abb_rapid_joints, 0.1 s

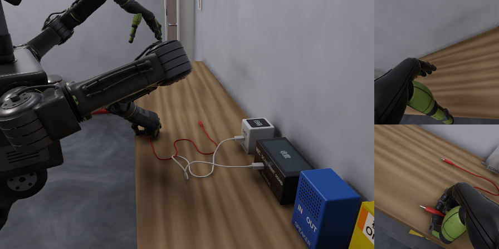R joints 106 4 -118 118 -129 75 -31, 410 62 -4, 10 30 -95, 96 -29 1, 2, tips 18 33 106, 19 57 108, 6 44 74, -10 40 66, -21 39 59. L joints 107 51 -68 94 78 -97 40, 516 271 287, 0 0 -100, -100 0 0, 96, tips 15 12 123, 21 -106 124, 4 -106 125, -13 -107 122, -28 -104 102. Torso joints 338. Base. Camera 11 -864 512, 47 77 -43, 85 -52 0
T_ROB_R: MoveAbsJ [105.9,4.5,-118.0,118.2,-129.3,75.4,-30.9], vmax, fine, tool0;
T_ROB_R: g_MoveTo 2.1;
T_ROB_R: Set_thumb [17.7,33.2,106.0];
T_ROB_R: Set_index [18.6,56.9,108.0];
T_ROB_R: Set_middle [6.3,43.6,73.9];
T_ROB_R: Set_ring [-9.9,40.4,65.6];
T_ROB_R: Set_little [-21.0,39.4,59.2];
T_ROB_L: MoveAbsJ [107.3,51.5,-68.2,94.4,78.4,-97.0,39.9], vmax, fine, tool0;
T_ROB_L: g_MoveTo 96.0;
T_ROB_L: Set_thumb [15.1,12.0,123.1];
T_ROB_L: Set_index [21.1,-105.6,124.2];
T_ROB_L: Set_middle [4.0,-106.2,125.3];
T_ROB_L: Set_ring [-12.5,-106.9,121.5];
T_ROB_L: Set_little [-28.1,-104.4,102.2];
Set_torso [338.2];
Set_base [0.0,0.0,0.0];

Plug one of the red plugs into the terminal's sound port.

T_ROB_R: MoveAbsJ [105.7,4.2,-118.1,118.0,-129.4,75.4,-30.7], vmax, fine, tool0;
T_ROB_R: g_MoveTo 0.0;
T_ROB_R: Set_thumb [17.8,35.3,106.6];
T_ROB_R: Set_index [19.3,53.0,107.9];
T_ROB_R: Set_middle [6.2,43.2,73.7];
T_ROB_R: Set_ring [-10.0,40.5,65.8];
T_ROB_R: Set_little [-21.4,39.5,58.3];
T_ROB_L: MoveAbsJ [107.3,51.5,-68.2,94.3,78.4,-96.9,39.8], vmax, fine, tool0;
